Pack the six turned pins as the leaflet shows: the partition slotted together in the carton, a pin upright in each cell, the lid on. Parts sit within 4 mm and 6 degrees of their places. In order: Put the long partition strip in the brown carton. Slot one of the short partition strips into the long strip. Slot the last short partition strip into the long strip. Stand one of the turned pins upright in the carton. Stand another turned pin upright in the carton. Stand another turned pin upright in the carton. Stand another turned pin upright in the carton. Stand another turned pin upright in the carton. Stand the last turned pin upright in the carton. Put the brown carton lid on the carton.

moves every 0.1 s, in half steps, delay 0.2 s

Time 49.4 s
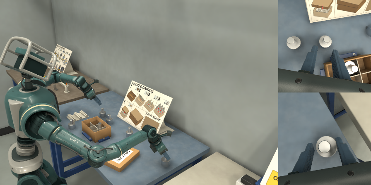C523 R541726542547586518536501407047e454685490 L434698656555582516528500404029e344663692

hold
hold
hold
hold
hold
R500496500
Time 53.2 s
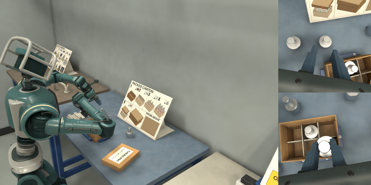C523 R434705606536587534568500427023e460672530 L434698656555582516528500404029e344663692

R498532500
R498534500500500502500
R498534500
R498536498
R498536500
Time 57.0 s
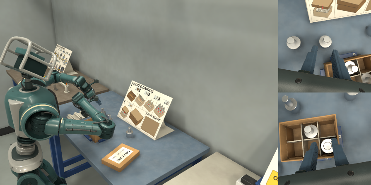C523 R434705606536587534568500427029e460673530 L434698656555582516528500404029e344663692

B497483508
B497478510
B496474512
B496471514
B496468515
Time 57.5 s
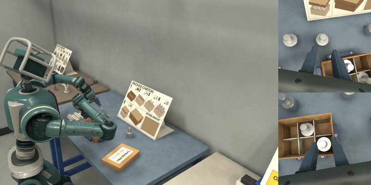C523 R435705601535587535570500429029e462673525 L434698651555582517530500405029e344663686

B496466516
B495464517
B494462518
B494461519
B495461519
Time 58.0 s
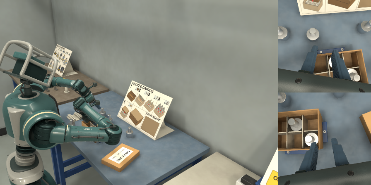C523 R438705591534587536573500432029e470673516 L434698641554582520535500406029e342663669

B495462518
B495463517
B495465516
B496468515
B496471514
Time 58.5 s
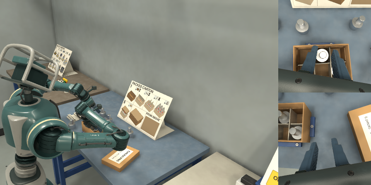C523 R443705576531587539578500438029e479673505 L436698626552582524541500409029e342663649

B496474513
B497478511
B498483508
B498487506
B499492504
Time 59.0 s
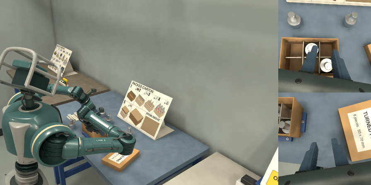C523 R447705566529587540581500442029e487673497 L437698616551582527546500411029e342663634

hold
hold
hold
hold
hold
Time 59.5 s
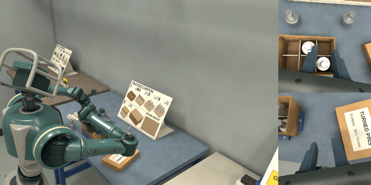C523 R448705564528587541582500443029e489673495 L438698613551582527547500412029e342663631

hold
hold
L504506515500498500517
L507512534500496502500
L510520560497488504500
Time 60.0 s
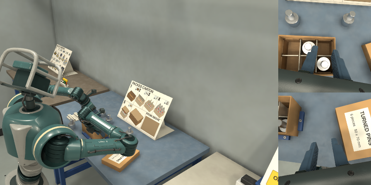C523 R448705564528587541582500443029e489673495 L437698613551582527547500412029e342663631

L513526583495480507500
L515530598492474509500
L518534602492472509500
L516534600492472509500
L514530589493476507500
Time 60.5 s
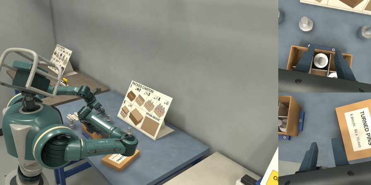C523 R448705564528587541582500443029e489673495 L441705633541586531560500420046e344664631

L511522569497484504500
L509516546500490502500
L504508523
hold
hold
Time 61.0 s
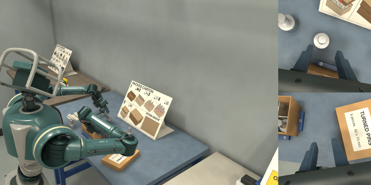C523 R448705564528587541582500443029e489673495 L443711652532589533572500431046e351666630

L500500500
L502502502
L507512509
L513524518500500498500
L518544527
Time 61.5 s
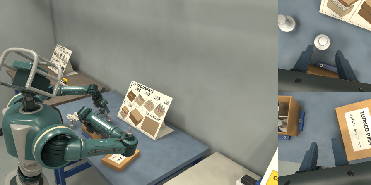C523 R448705564528587541582500443029e489673495 L444712652532589534572500431046e351666630

L520556529500502498500
L517554523e515514496
L511542510500500498500
L504522503
hold
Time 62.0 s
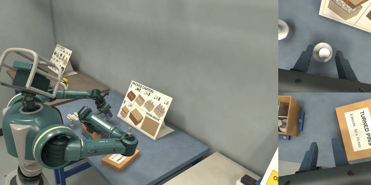C523 R448705564528587541582500443029e489673495 L448723658533588533572499430046e355670630

hold
hold
L500500500500500500467
hold
hold
hold
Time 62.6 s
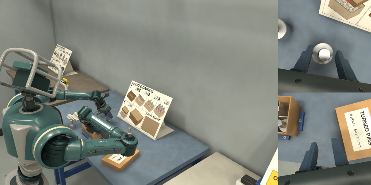C523 R448705564528587541582500443029e489673495 L448725659534588534572499431046e355671629

hold
L500500500
L500496500
L502482498
L505462495
L511430480502502498500
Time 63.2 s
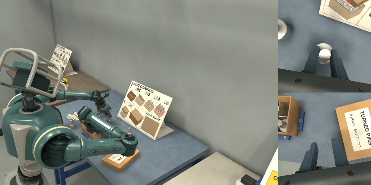C523 R448705564528587541582500443029e489673495 L448725659533588534572499431023e355671629

L513410456502504500500
L506412428
L499428409500504500500
L491452395500506500500
L486466388
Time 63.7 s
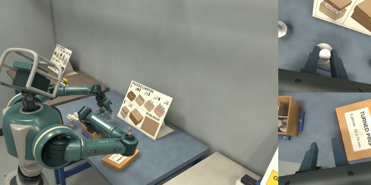C523 R448705564528587541582500443029e489673495 L450710650533588533571500430023e357666630

L481484390500504500500
L482494398500504500500
L486504421e514496498
L491506446
L494502473500500500500
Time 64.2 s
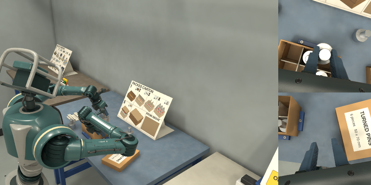C523 R448705564528587541582500443029e489673495 L447703622534588532568500427023e358664630

hold
hold
hold
L498508500
L498518500
L498528500
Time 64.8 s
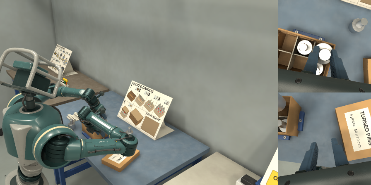C523 R448705564528587541582500443029e489673495 L445704615534589531568500426023e359664630

L500530500
L498532500
L498532500
L498532498
L500532498
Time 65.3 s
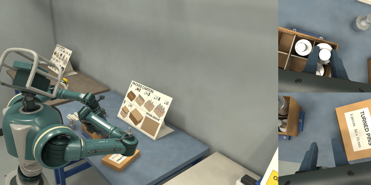C523 R448705564528587541582500443029e489673495 L445712615534589531568500426023e359668630

L500534498
L500534498
L498532498
L500528498498500498500
L498516500
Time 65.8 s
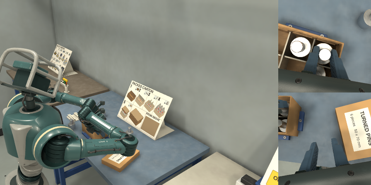C523 R448705564528587541582500443029e489673495 L445722615534589531568500426023e358672629

hold
hold
hold
L500498500500500500500
hold
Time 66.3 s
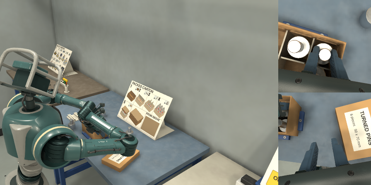C523 R448705564528587541582500443029e489673495 L446725615535588532568499426023e357673629

hold
hold
L500496500
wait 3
L498496500500500500510
L500500500500500500506
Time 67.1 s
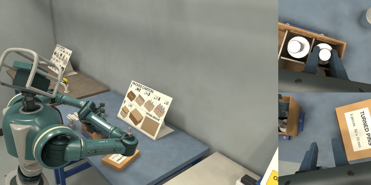C523 R448705564528587541582500443029e489673495 L446725615535588531568499426023e358673629

hold
L498494498500500502500
L498476500
L483454503
L460438512498500502500
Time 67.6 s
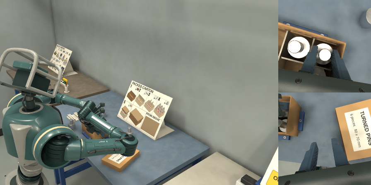C523 R448705564528587541582500443029e489673495 L446724615535588531568499426029e358673629

L426442520495498503500
L394462529495496507500
L375482536492494509500
L368494537492494509500
L369500535492494509500
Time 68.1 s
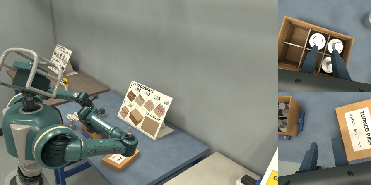C523 R448705564528587541582500443029e489673495 L431711619532590529569499427029e344666630

L367504535490494511500
L371504536491494509500
L375506532492494509500
L394506527495496507500
L424506520
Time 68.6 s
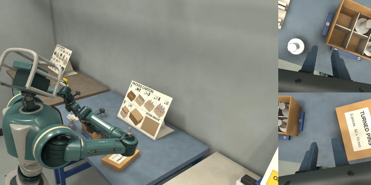C523 R448705564528587541582500443029e489673495 L397711629524594524573499431029e308657620

L455502513e467492468
Le488504488
L498500502
hold
hold
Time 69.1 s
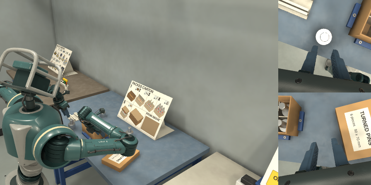C523 R448705564528587541582500443029e489673495 L379711633521595522574499432029e294652608

hold
L507510509500500500517
L515526521
L522544528
L523556530498500500500
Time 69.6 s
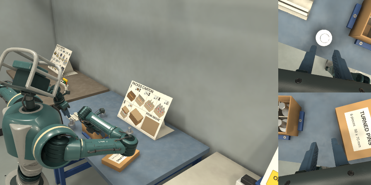C523 R448705564528587541582500443029e489673495 L380713635521595522574500432039e294652609

L517554521
L508542511
L502522502
L500508500
hold
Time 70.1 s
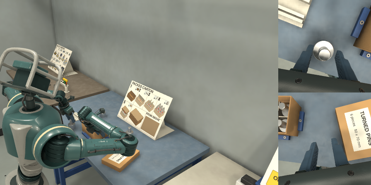C523 R448705564528587541582500443029e489673495 L384725640521595522574499432046e301655614

hold
hold
L500500500500500500467
hold
hold
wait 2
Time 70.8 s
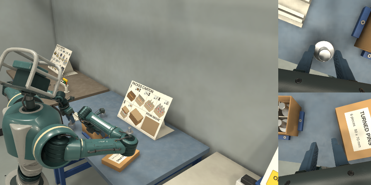C523 R448705564528587541582500443029e489673495 L384726640521595522574499432035e301655615

hold
L500496500
L500480500
L504458499
L520428499
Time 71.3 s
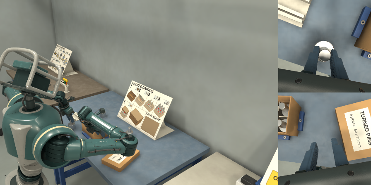C523 R448705564528587541582500443029e489673495 L384726640521595522574499432023e301655615

L541408498
L567406497
L588418496502500498500
L604440495
L612458494
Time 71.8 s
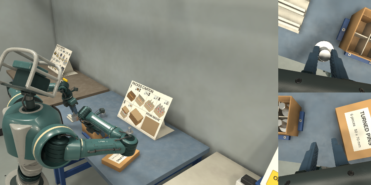C523 R448705564528587541582500443029e489673495 L394707639520596521574499432023e306656618

L613480492500502500500
L605498491
L580512493
L551514496502500498500
L523508498
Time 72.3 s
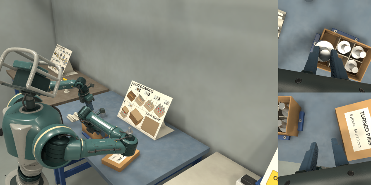C523 R448705564528587541582500443029e489673495 L422701638520596521573499432023e335660630

L506500499
hold
hold
L500506500
L502518502
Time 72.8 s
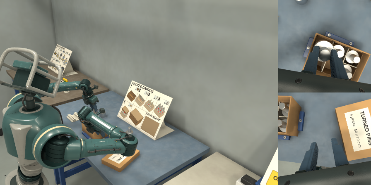C523 R448705564528587541582500443029e489673495 L427703637521595522573500432023e341662631

L500526502
L500528500
L498532498
L500532498
L500532498
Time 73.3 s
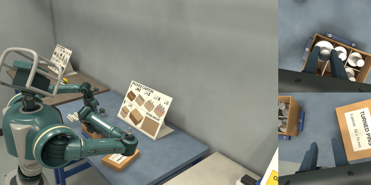C523 R448705564528587541582500443029e489673495 L427710638521595522573500432023e341664630

L500532500
L498534498
L498534498
L500532498
L500528500
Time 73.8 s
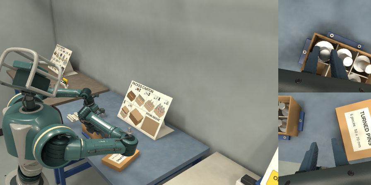C523 R448705564528587541582500443029e489673495 L427720638521595522573500432023e341667630

L500516498
hold
L500500498498500500500
hold
hold
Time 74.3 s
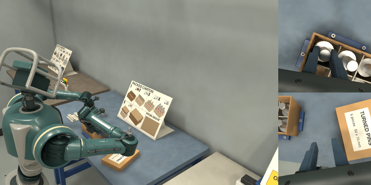C523 R448705564528587541582500443029e489673495 L427725638521595522573500432023e341669630

L500496500500500500500
hold
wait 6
L500496500500500500510
L500500500500500500506
hold
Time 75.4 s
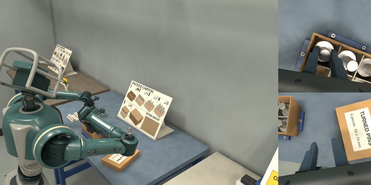C523 R448705564528587541582500443029e489673495 L427725638521595522573499432023e341669630

L498494498
L498476498
L511454494500502498500
L527440486502504498500
L557444473503510496500
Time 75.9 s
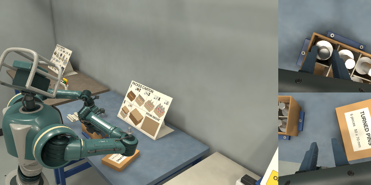C523 R448705564528587541582500443029e489673495 L427721638521595522573499432029e341668630

L588462459505518493500
L606480448508526489500
L610490445510528487500
L612496447508526487500
L612500447508526487500e584504481
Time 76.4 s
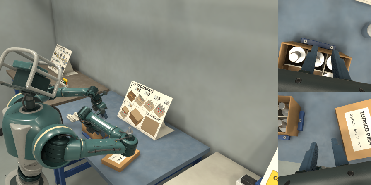C523 R448705564528587541582500443029e489673495 L447711628530593522562498421029e355667630

L608502447508526487500
L601502450508524487500
L584502459506518491500
L559502471503510494500
L535502483
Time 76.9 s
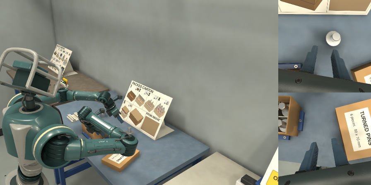C523 R448705564528587541582500443029e489673495 L475711615544587520543499410029e377669625

hold
hold
hold
L500500500
L502502500500500500517
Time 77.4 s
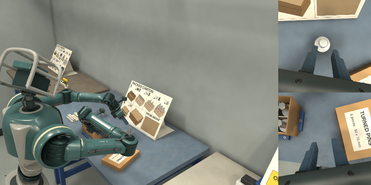C523 R448705564528587541582500443029e489673495 L482711612546586520540499408029e384670621

L509514506
L518528511
L528548515
L530558515500500498500
L521556509
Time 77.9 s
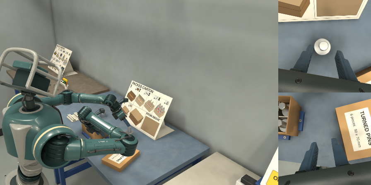C523 R448705564528587541582500443029e489673495 L484714613546586520540499408046e385671620

L509540506
L502522502
hold
L500500500
hold
